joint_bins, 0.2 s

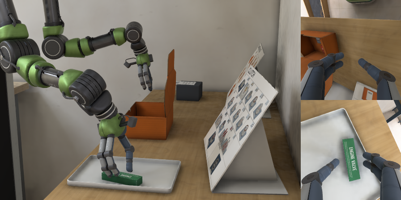R joints 32 18 69 34 -79 65, 584 -476 919, 27 -28 -92, -34 -92 18, 57, tips 0 -37 146, 12 37 147, -12 37 147. L joints 5 -4 111 -17 -90 -93, 498 238 999, 27 -36 -89, 6 93 -36, 35, tips 0 27 145, 12 -25 147, -12 -26 147. Torso joints 795. Base. Camera 904 -1536 1367, -21 95 -23, 98 22 -1

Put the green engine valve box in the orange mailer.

128 130 122 129 132 125 101 128 128 128 128 129 128 128 130 128 128 128 128 128 128 128 70 128 128 128 128 128 128 128 128 128 128 128 128 128
